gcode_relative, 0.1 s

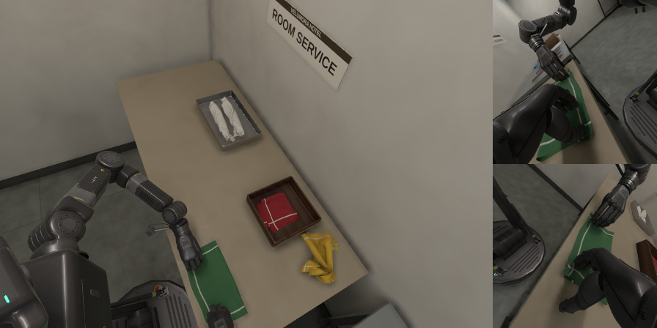R 330 -133 821, 0 -12 -99, -6 99 -12, 84, tips 15 -3 125, 21 96 126, 4 97 125, -13 97 122, -28 96 107. L 302 122 821, 1 -21 -98, -6 98 -21, 38, tips 15 -21 124, 21 -73 125, 4 -73 125, -13 -74 121, -27 -75 110. Base. Camera 341 -154 1875, 28 49 -82, 92 -39 8

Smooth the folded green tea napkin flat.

T1 G91 G1 X0.2 Y-4.4 Z0.4 A0.0 B0.0 C0.0 S84.3
T2 G91 G1 X0.0 Y0.0 Z0.0 A0.0 B0.0 C0.0 S38.7
